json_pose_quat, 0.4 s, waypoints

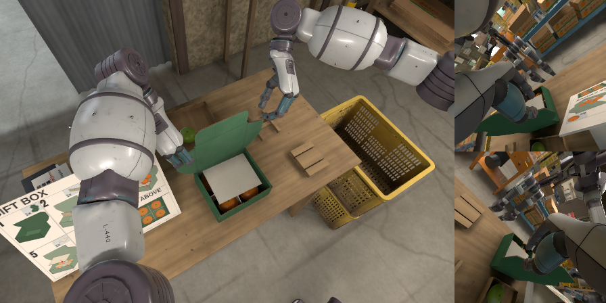R 707 -227 266, 11 45 -89, -96 29 3, 23, tips 22 36 153, 30 79 155, 6 80 154. L 756 81 267, -2 -21 -98, 100 -5 -1, 22, tips 21 -37 153, 30 -79 154, 6 -79 155. Base. Camera 424 229 910, 34 -35 -87, -66 -75 5
{"right": {"position": [0.707, -0.227, 0.266], "rotation": [0.180, -0.575, 0.784, 0.152], "gripper": 0.023, "thumb": [0.022, 0.036, 0.153], "index": [0.030, 0.079, 0.155], "middle": [0.006, 0.080, 0.154]}, "left": {"position": [0.756, 0.081, 0.267], "rotation": [0.070, 0.721, 0.685, -0.080], "gripper": 0.022, "thumb": [0.021, -0.037, 0.153], "index": [0.030, -0.079, 0.154], "middle": [0.006, -0.079, 0.155]}, "base": [0.000, 0.000, 0.000]}

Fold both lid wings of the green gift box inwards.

{"right": {"position": [0.709, -0.204, 0.214], "rotation": [0.179, -0.575, 0.784, 0.152], "middle": [0.006, 0.079, 0.154]}, "left": {"position": [0.762, 0.069, 0.215], "rotation": [0.070, 0.720, 0.686, -0.080], "thumb": [0.022, -0.038, 0.153], "index": [0.030, -0.078, 0.154]}}
